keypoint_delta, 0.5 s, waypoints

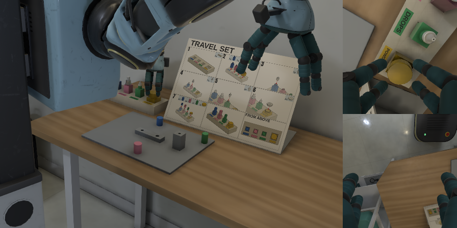R 201 212 673, 0 100 0, -69 0 73, 112, tips 19 -66 131, 19 66 131, -19 66 131, -19 -66 131. L -33 511 1358, 0 100 0, 9 0 100, 35, tips 18 25 131, 19 -26 131, -19 -26 131, -19 26 131. Base. Camera 1350, 2 41 91, 100 -6 0

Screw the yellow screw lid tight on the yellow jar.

R500500500500500500500500500 L500506500455500475546501524t500500500i500500500m500500500r500500500 B500500500
